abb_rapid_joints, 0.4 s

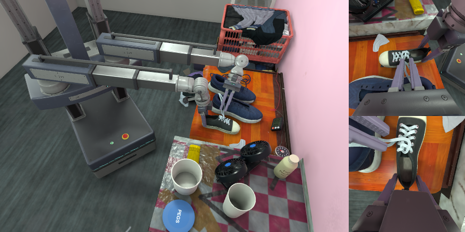R joints -49 177 154 -1 -78 5, 569 413 32, 15 14 -98, 69 -72 0, 51. L joints 46 132 120 43 -100 89, 590 500 93, 37 -59 -72, -78 -62 11, 12. Torso joints 356. Camera 1034 -57 912, -52 31 -80, 53 85 -1
T_ROB_R: MoveAbsJ [-48.5,176.5,154.5,-0.8,-78.1,5.0], vmax, fine, tool0;
T_ROB_R: g_MoveTo 50.7;
T_ROB_L: MoveAbsJ [46.1,132.0,119.7,43.1,-99.6,88.9], vmax, fine, tool0;
T_ROB_L: g_MoveTo 12.2;
Set_torso [356.2];

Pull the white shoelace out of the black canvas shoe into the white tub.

T_ROB_R: MoveAbsJ [-48.5,176.5,154.4,-0.8,-78.1,5.1], vmax, fine, tool0;
T_ROB_R: g_MoveTo 41.3;
T_ROB_L: MoveAbsJ [44.7,126.3,114.1,36.1,-94.9,91.1], vmax, fine, tool0;
